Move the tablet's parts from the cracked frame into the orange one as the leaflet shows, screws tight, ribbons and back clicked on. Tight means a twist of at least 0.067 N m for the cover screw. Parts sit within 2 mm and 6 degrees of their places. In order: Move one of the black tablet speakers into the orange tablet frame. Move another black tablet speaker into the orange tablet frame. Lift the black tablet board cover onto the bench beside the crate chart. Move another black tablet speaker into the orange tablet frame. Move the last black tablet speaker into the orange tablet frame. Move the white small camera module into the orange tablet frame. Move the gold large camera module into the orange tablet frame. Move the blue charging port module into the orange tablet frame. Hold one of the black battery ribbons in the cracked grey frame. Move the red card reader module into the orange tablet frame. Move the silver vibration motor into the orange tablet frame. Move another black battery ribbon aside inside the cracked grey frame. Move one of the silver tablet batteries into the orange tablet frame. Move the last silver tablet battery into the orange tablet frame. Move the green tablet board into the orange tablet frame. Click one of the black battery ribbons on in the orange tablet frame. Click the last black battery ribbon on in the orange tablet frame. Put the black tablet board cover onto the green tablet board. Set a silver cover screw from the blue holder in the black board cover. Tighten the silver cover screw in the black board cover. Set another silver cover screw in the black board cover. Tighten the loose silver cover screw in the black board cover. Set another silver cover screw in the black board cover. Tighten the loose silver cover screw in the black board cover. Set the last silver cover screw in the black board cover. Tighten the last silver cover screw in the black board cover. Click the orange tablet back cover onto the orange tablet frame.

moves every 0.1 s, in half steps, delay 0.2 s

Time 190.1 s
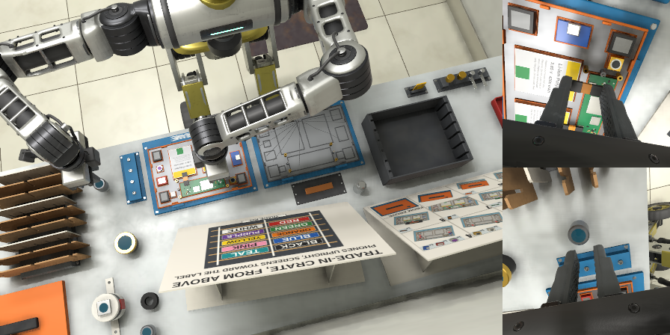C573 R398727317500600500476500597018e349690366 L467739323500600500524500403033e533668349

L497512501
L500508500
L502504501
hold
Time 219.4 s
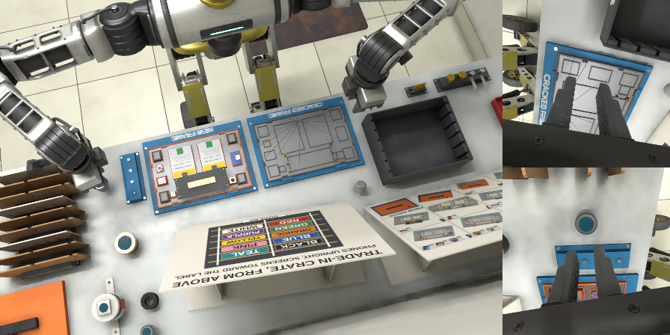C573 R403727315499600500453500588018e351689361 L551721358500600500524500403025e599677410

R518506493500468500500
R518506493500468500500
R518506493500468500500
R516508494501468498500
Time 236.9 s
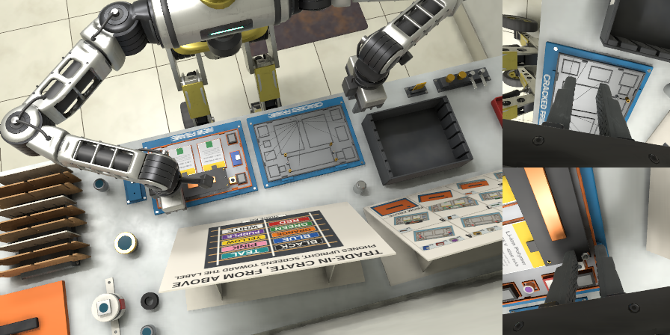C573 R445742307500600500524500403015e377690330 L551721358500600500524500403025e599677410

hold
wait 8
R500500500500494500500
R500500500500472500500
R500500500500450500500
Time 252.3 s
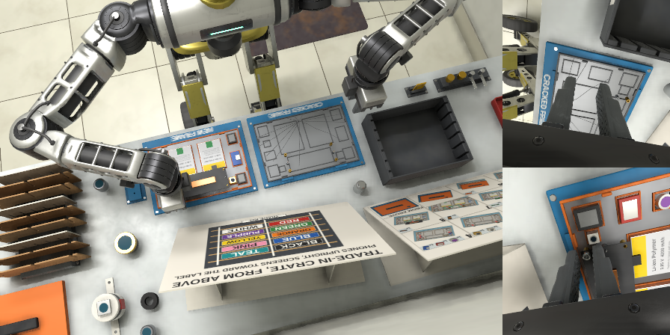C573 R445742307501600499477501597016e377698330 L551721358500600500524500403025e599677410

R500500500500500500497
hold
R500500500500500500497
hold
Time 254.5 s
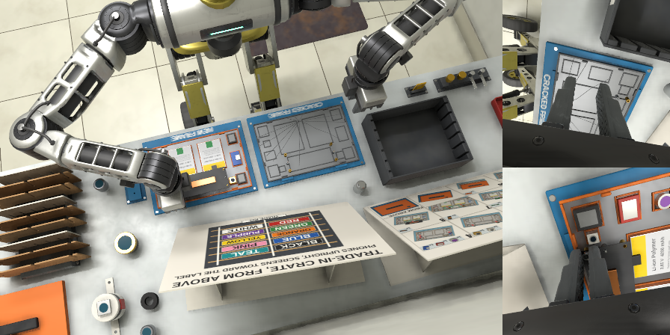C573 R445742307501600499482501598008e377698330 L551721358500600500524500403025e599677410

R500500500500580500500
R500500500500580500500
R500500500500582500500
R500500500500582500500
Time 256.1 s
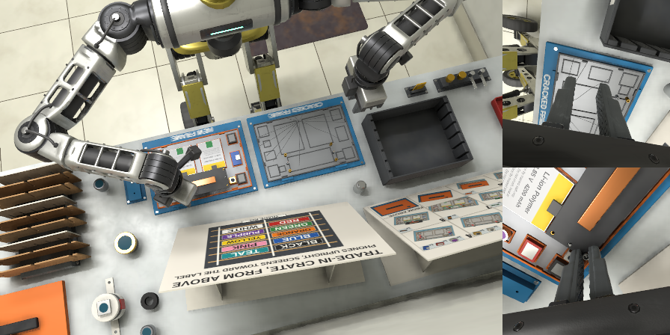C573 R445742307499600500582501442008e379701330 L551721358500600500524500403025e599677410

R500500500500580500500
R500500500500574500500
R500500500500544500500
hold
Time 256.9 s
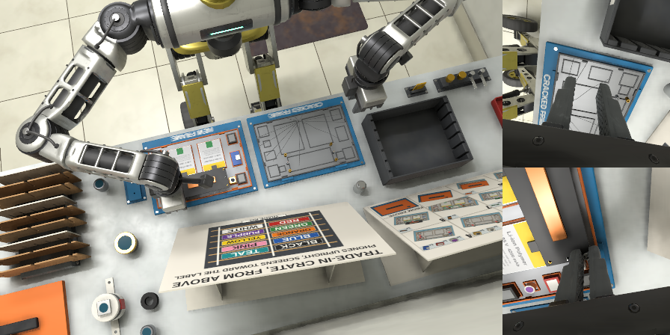C573 R445742307499600501523501403008e379701330 L551721358500600500524500403025e599677410

hold
hold
hold
hold
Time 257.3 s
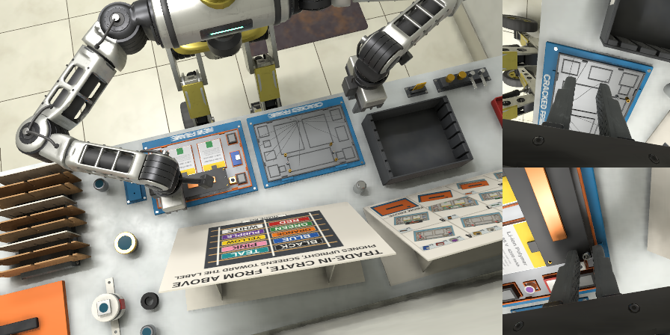C573 R445742307499600501523501403016e379701330 L551721358500600500524500403025e599677410

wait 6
R500500500500494500500
R500500500500472500500
R500500500500450500500
R500500500500438500500
R500500500500436500500
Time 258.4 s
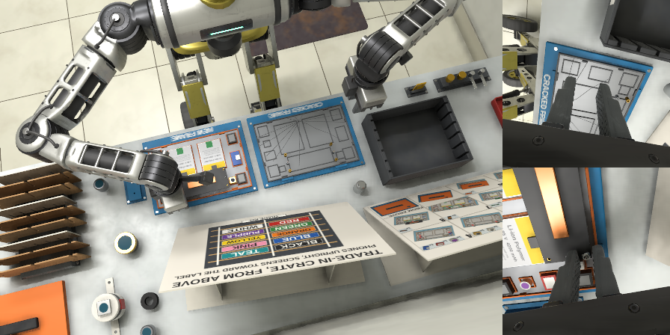C573 R445742307499600500541501409016e379701330 L551721358500600500524500403025e599677410

R500500500500438500500
R498500499500438500500
R498500499500438500500
R500500500500438500500
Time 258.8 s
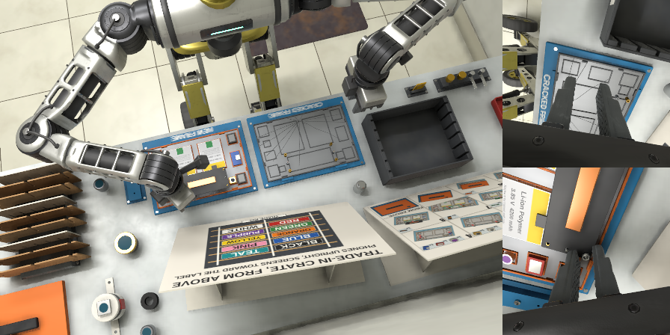C573 R445742307499600500578501438016e379701330 L551721358500600500524500403025e599677410

R500500500500438500500
R500500500500438500500
R500500500500438500500
R500500500500438500500
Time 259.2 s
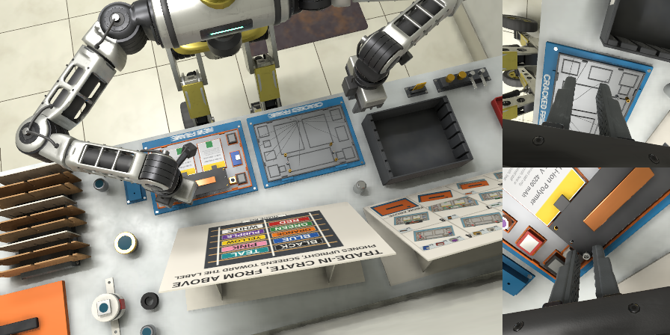C573 R445742307499600500598501479016e379701330 L551721358500600500524500403025e599677410

R500500500500438500500
R500500500500438500500
R500500500500438500500
R500500500500436500500
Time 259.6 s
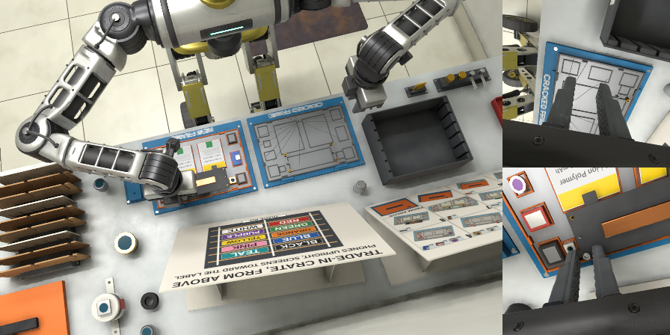C573 R445742307499600500597501525016e379701330 L551721358500600500524500403025e599677410

R500500500500436500500
R500500500500438500500
R500500500500438500500
R500500500500438500500
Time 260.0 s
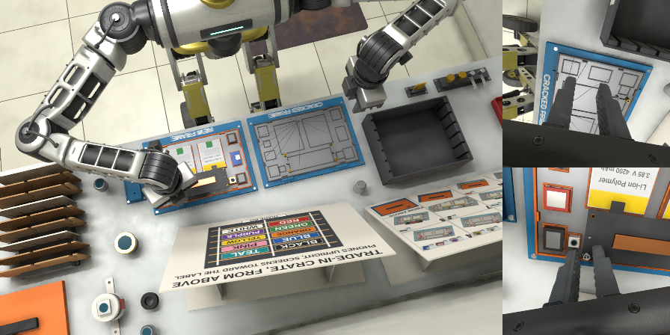C573 R445742307499600499575501566016e378701330 L551721358500600500524500403025e599677410

R502500501500438500500
R502500501500438500500
R500500500500438500500
R500500500501438498500
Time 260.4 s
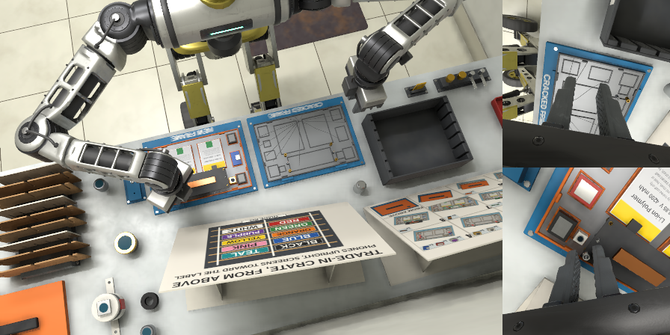C573 R445742307500600499537501593016e378701330 L551721358500600500524500403025e599677410

R500500500501438498500
R496500498499438502500
R498500499500514500500
hold
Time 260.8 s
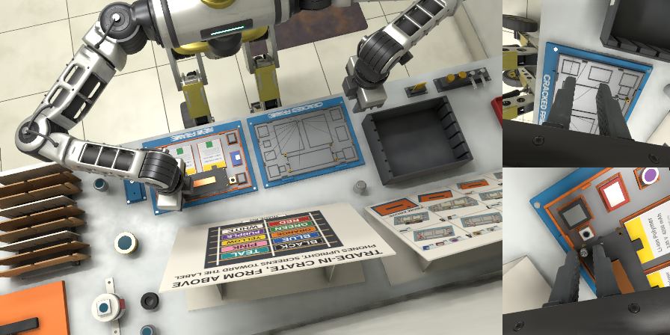C573 R447742308502600499492501600017e378701330 L551721358500600500524500403025e599677410

hold
hold
hold
R500500500500502500520
R500500500500506500500
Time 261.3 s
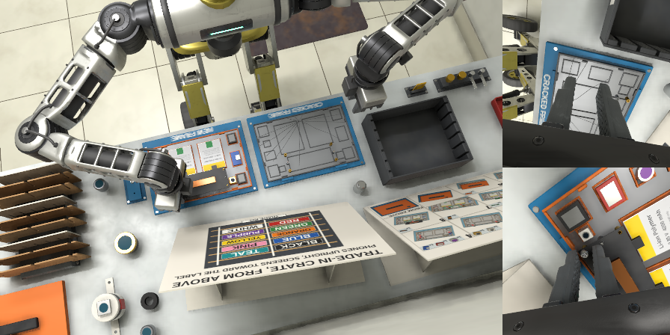C573 R446742307502600499510501600016e378702330 L551721358500600500524500403025e599677410

R499500502500508500500
R499502506502508501500
R499502506502508501500
R501502507502508501500
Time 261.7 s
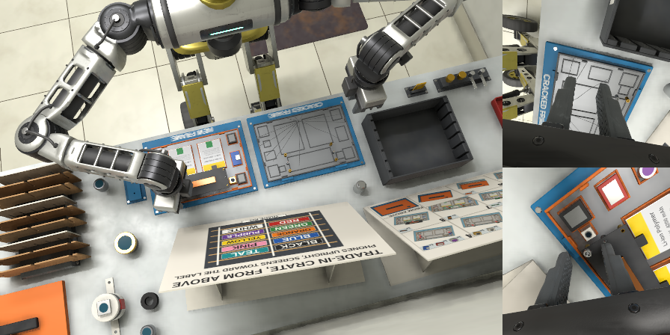C573 R446742307502600498514502599035e378702330 L551721358500600500524500403025e599677410

R501500507502508501500
R501500507503508499500
R503500508503508499500
hold
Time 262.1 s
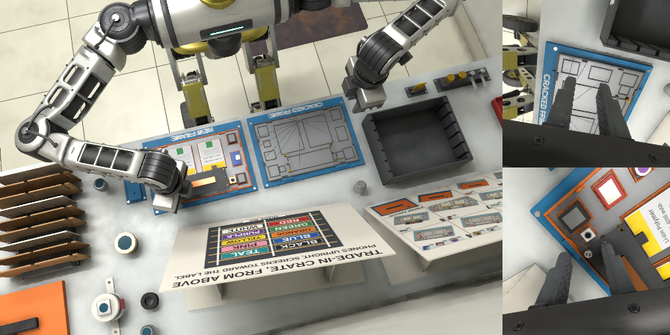C573 R446742306501600498520502598035e378702330 L551721358500600500524500403025e599677410

hold
hold
hold
hold
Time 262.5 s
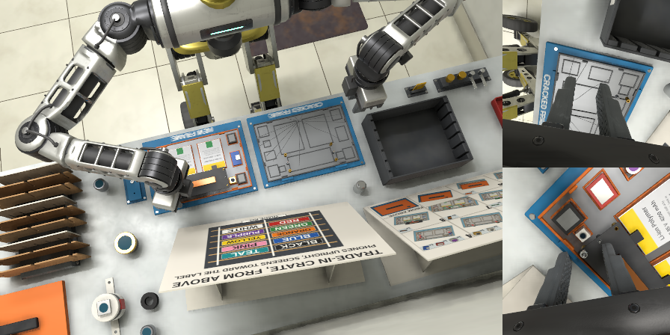C573 R446742307501600499523501597036e378702330 L551721358500600500524500403025e599677410

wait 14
R499500502501500503500
hold
R500500500502500501500
hold
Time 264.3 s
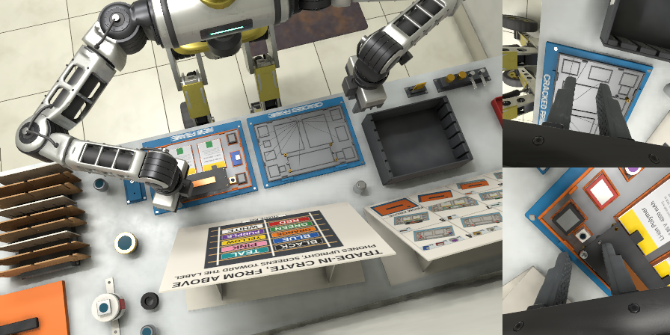C573 R446742308500600499523501597036e379702330 L551721358500600500524500403025e599677410

hold
hold
R500500500500492500500
R500500500500478500500
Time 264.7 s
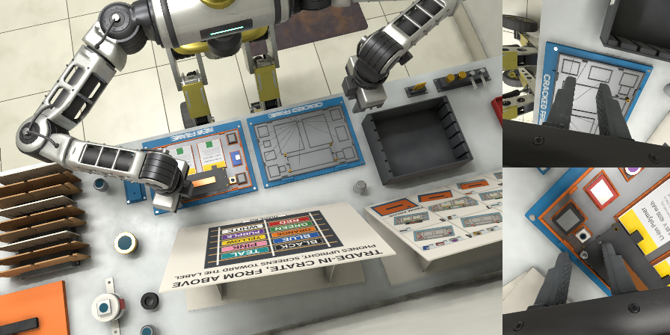C573 R446742308500600500523500597036e379702330 L551721358500600500524500403025e599677410

R498500499500468500500
R496500498499466502500
R495500498499466502500
R495502498499466502500
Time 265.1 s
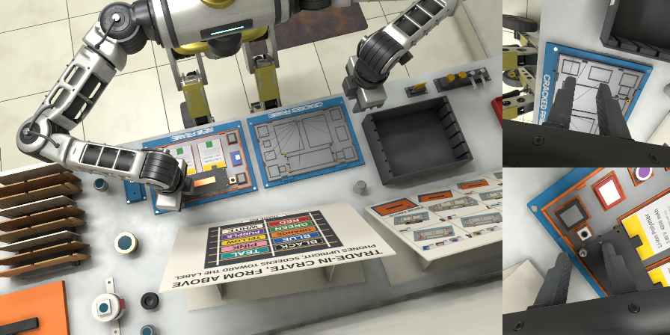C573 R447742308501600500500500600037e379702329 L551721358500600500524500403025e599677410

R496500498500514500500
hold
hold
R498500499
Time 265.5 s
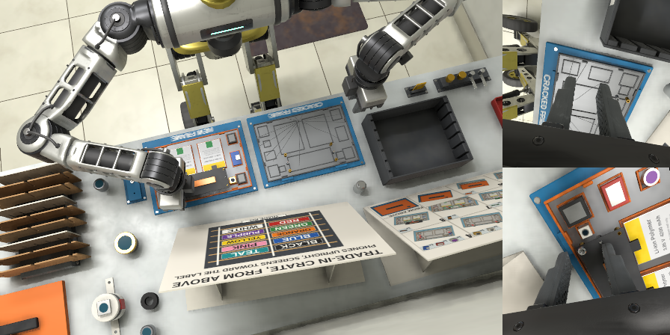C573 R447742308502600500503500600036e379702330 L551721358500600500524500403025e599677410

hold
R498500499499508502500
R498500499499522502500
R498500499500534500500
R500500500500538500500
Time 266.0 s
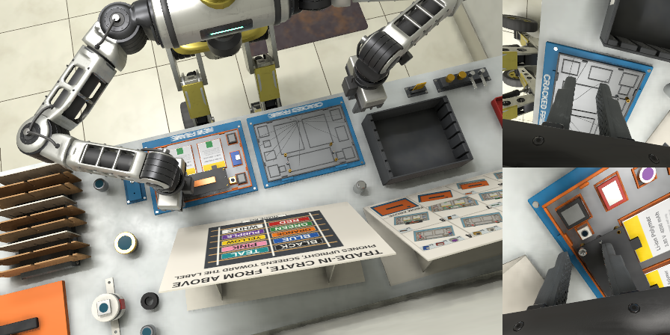C573 R447742308501600500511500599036e379702329 L551721358500600500524500403025e599677410

R500500500500540500500
R502500501500538500500
R504500500498530499500
R506500496499516497500
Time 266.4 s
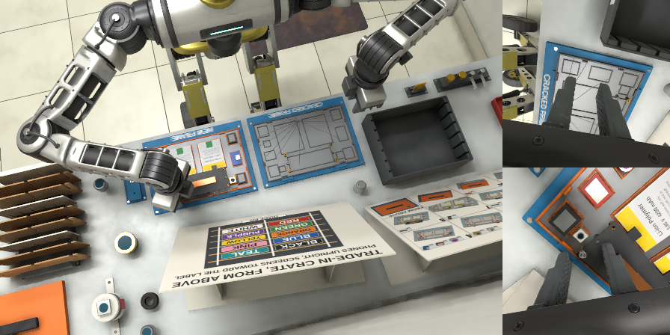C573 R446742308500600500535500594036e379702330 L550721358500600500524500403025e599677410

R507500494499506497500
R509500495
hold
R508500497497500497496
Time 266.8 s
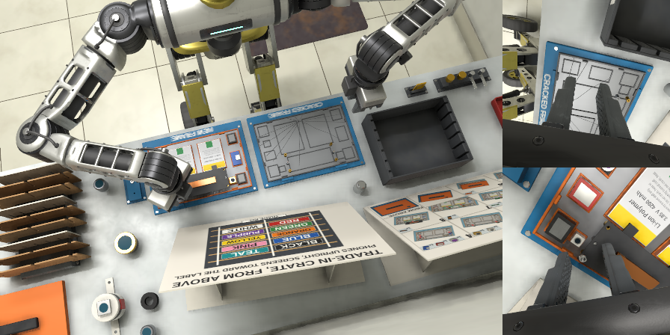C573 R445742308500600501544500590036e379702330 L550721358500600500524500403025e599677410

R505500498
R503498499499500497496
R501498498500500500500
R501498498500500500496
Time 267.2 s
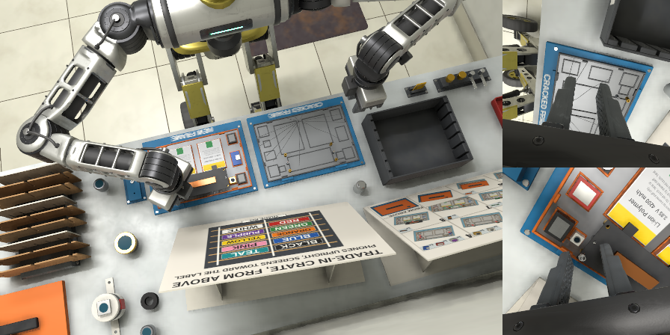C573 R446742308500600500544500590028e379702330 L551721358500600500524500403025e599677410

R500500500
R500500500500500500496
hold
R500500500500500500496
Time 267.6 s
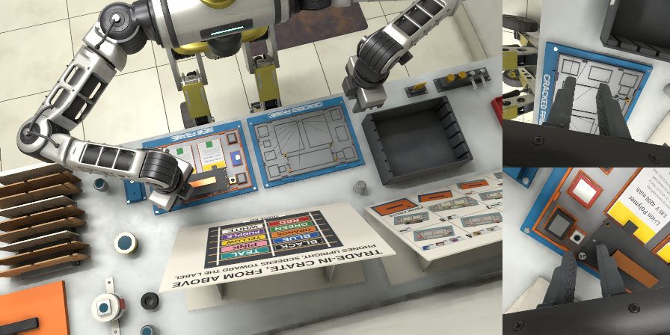C573 R446742308500600500544500590020e379702330 L551721358500600500524500403025e599677410

hold
R499500502500500500496
hold
R501500503500500500497
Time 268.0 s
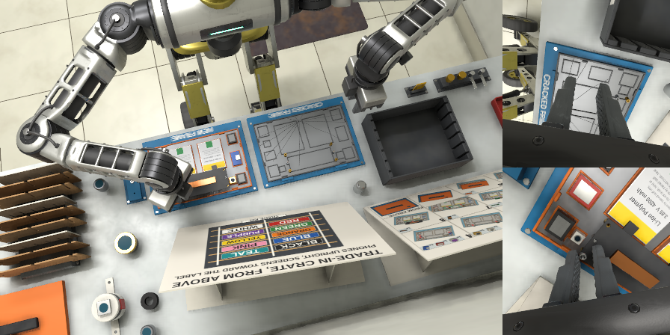C573 R446742308500600500544500590013e379702330 L551721358500600500524500403025e599677410

hold
R501500503503500499497
hold
R503500503500498500500
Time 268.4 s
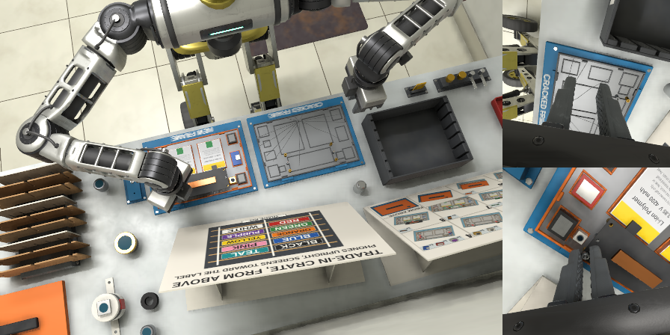C573 R445742307500600499544501590008e378702330 L551721358500600500524500403025e599677410

R502500501
hold
hold
hold
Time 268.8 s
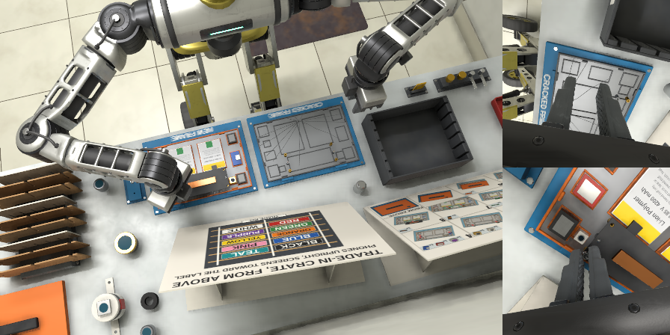C573 R445742307500600499544501590008e378702330 L551721358500600500524500403025e599677410

R500500500
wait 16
R500500500500518500500
R500500500500548500500
R500500500500568500500
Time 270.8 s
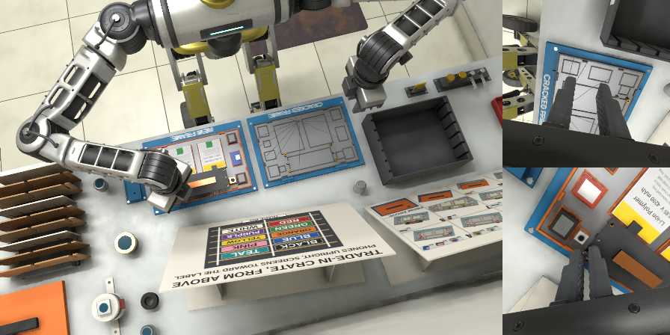C573 R445742307500600499548500588008e378702330 L551721358500600500524500403025e599677410

R500500500500574500500
R500500500500574500500
R500500500500576500500
R500500500500576500500
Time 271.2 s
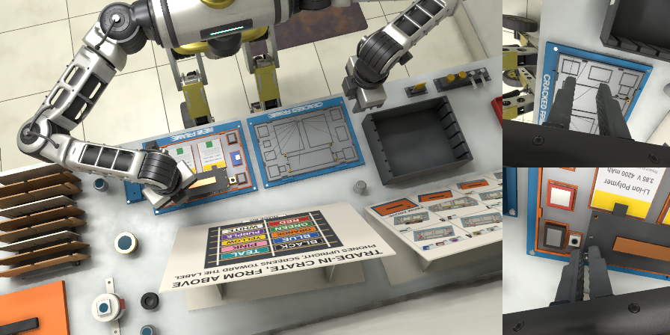C573 R445742307500600500589500546008e379703330 L551721358500600500524500403025e599677410

R500500500500574500500
R500500500500574500500
R500500500500576500500
R500500500500576500500
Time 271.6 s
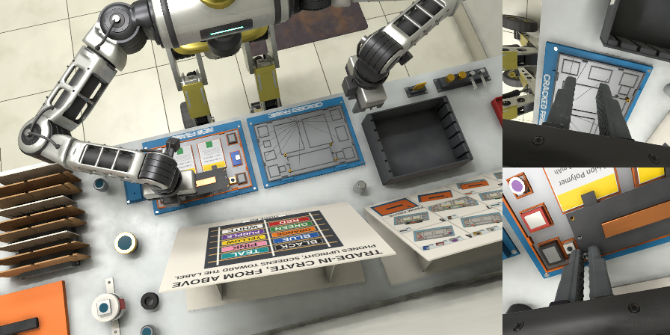C573 R445742307500600500600500499008e379703330 L551721358500600500524500403025e599677410

R500500500500576500500
R500500500500576500500
R500500500500574500500
R500500500500574500500
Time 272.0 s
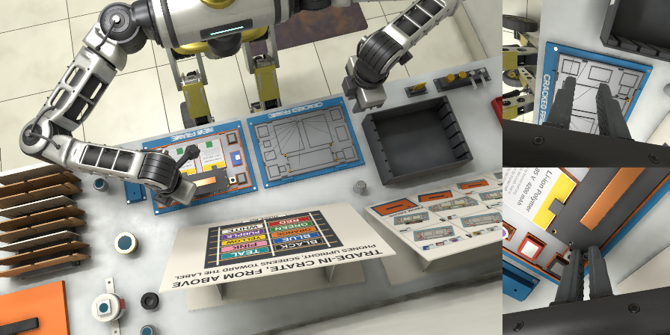C573 R445742307500600500584500445008e379704330 L551721358500600500524500403025e599677410

R500500500500576500500
R500500500500576500500
R500500500500574500500
R500500500500558500500
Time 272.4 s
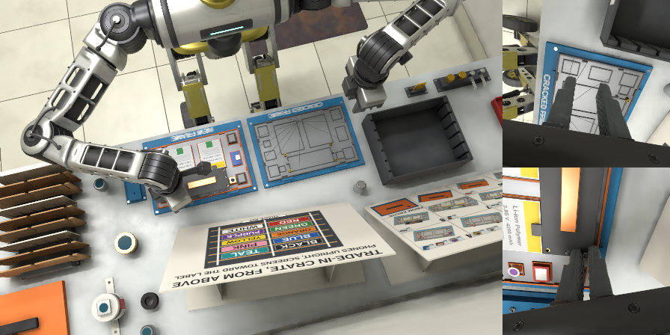C573 R445742307500600500542500409008e379705330 L551721358500600500524500403025e599677410

R500500500500530500500
hold
hold
R500500500500500500528
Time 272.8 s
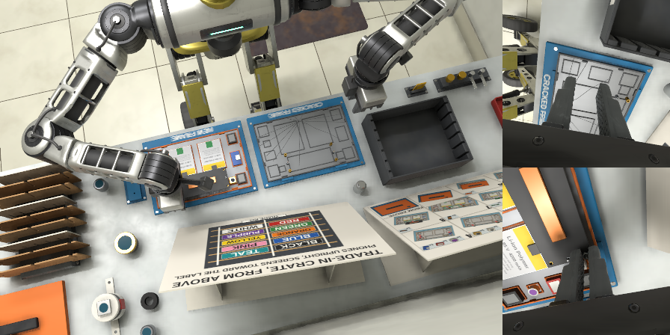C573 R445742307500600500516500401008e379705330 L551721358500600500524500403025e599677410

hold
hold
hold
hold
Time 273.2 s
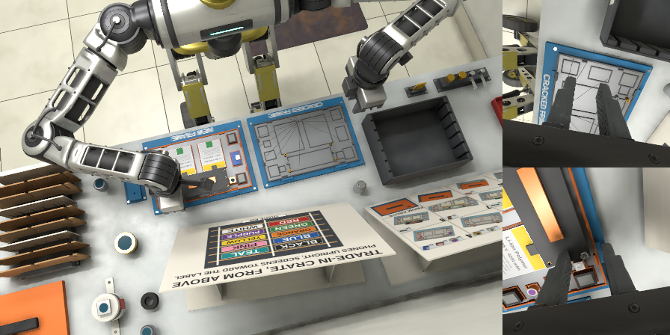C573 R446742307500600500516500401036e380705330 L551721358500600500524500403025e599677410

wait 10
R500500500
Re496490500
hold
hold
